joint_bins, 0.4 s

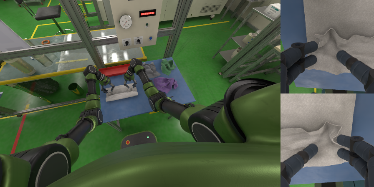R joints -11 29 68 42 -98 112, 583 -41 869, -24 0 -97, 0 -100 0, 29, tips 0 -23 146, 12 23 147, -12 23 147. L joints 1 28 71 42 -107 104, 584 161 870, -24 0 -97, 0 -100 0, 29, tips 0 23 145, 12 -23 147, -12 -23 147. Torso joints 648. Base. Camera 100 -14 1634, 45 -11 -89, -23 -97 0

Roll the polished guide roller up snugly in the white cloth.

117 103 173 122 135 134 35 128 126 128 128 126 128 128 127 128 121 101 176 127 133 133 31 128 126 128 128 131 128 128 130 128 128 128 128 128
